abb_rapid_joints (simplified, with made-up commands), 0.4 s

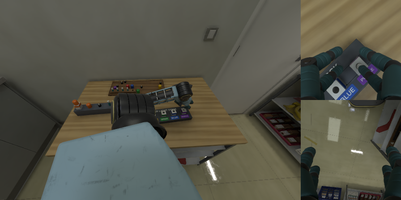R joints 129 50 -117 116 -67 83 149, 412 -182 273, 0 0 -100, 0 100 0, 112, tips 19 -66 131, 19 66 131, -19 66 131, -19 -66 131. L joints -18 43 17 126 26 -90 137, 413 443 101, 38 29 -88, 61 -80 0, 26, tips 19 21 131, 19 -21 131, -19 -22 131, -19 21 131. Torso joints 718. Base. Head 74 47. Camera 75 77 618, 18 65 -73, 96 -27 0
T_ROB_R: MoveAbsJ [128.6,49.8,-117.0,116.1,-66.8,83.4,149.2], v10, fine, tool0;
T_ROB_R: g_MoveTo 111.7;
T_ROB_R: Set_thumb [18.6,-65.8,131.2];
T_ROB_R: Set_index [18.6,65.7,131.2];
T_ROB_R: Set_middle [-18.6,65.7,131.2];
T_ROB_R: Set_ring [-18.6,-65.7,131.2];
T_ROB_L: MoveAbsJ [-17.9,42.6,17.3,126.3,26.5,-90.1,137.3], v10, fine, tool0;
T_ROB_L: g_MoveTo 26.2;
T_ROB_L: Set_thumb [18.6,21.2,131.2];
T_ROB_L: Set_index [18.6,-21.3,131.4];
T_ROB_L: Set_middle [-18.6,-21.5,131.3];
T_ROB_L: Set_ring [-18.6,21.4,131.4];
Set_torso [718.1];
Set_base [0.0,0.0,0.0];
Set_head [74.2,47.2];

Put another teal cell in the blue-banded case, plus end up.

T_ROB_R: MoveAbsJ [128.5,49.7,-117.0,116.0,-66.8,83.3,149.1], v10, fine, tool0;
T_ROB_L: MoveAbsJ [-37.4,34.0,46.2,129.3,39.6,-83.7,115.5], v300, fine, tool0;
T_ROB_L: g_MoveTo 25.8;
T_ROB_L: Set_thumb [18.6,20.9,131.2];
T_ROB_L: Set_index [18.6,-21.4,131.3];
T_ROB_L: Set_middle [-18.6,-21.8,131.3];
T_ROB_L: Set_ring [-18.6,21.1,131.3];
Set_head [74.0,47.2];
